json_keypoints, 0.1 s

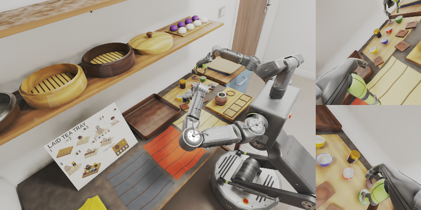R 604 -227 120, 0 1 -100, 96 27 0, 41, tips 15 19 124, 24 75 125, 6 75 125, -10 40 66, -21 39 60. L 421 171 146, 0 1 -100, -94 34 0, 96, tips 15 12 123, 24 -106 124, 7 -106 126, -10 -40 66, -22 -39 59. Base. Camera -74 903 939, 56 -50 -66, -73 -67 -11
{"right": {"points": [604.3, -228.4, 239.7, 574.3, -235.7, 119.8, 633.4, -219.2, 119.7], "thumb": [14.9, 18.7, 124.2], "index": [23.8, 75.0, 125.3], "middle": [6.2, 75.1, 125.2], "ring": [-9.8, 40.1, 66.0], "little": [-21.3, 39.0, 59.8]}, "left": {"points": [421.2, 169.9, 265.6, 366.3, 190.2, 145.8, 475.4, 150.8, 145.3], "thumb": [15.0, 12.4, 123.0], "index": [23.6, -105.8, 124.1], "middle": [6.7, -106.4, 125.6], "ring": [-10.0, -40.3, 65.6], "little": [-21.6, -39.1, 59.0]}, "base": [0.0, 0.0, 0.000]}

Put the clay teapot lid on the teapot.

{"right": {"points": [641.3, -247.7, 228.0, 612.0, -253.2, 107.8, 671.6, -239.9, 108.2], "thumb": [15.0, 19.2, 124.5], "index": [23.7, 74.7, 125.2], "middle": [6.2, 75.8, 125.1], "ring": [-9.8, 40.1, 65.7], "little": [-21.1, 39.1, 60.2]}, "left": {"points": [421.1, 169.9, 265.6, 366.3, 190.2, 145.8, 475.4, 150.9, 145.4], "thumb": [15.0, 12.3, 123.1], "index": [23.6, -105.9, 124.8], "middle": [6.8, -106.4, 125.6], "ring": [-10.1, -40.6, 64.9], "little": [-21.4, -39.2, 59.1]}}
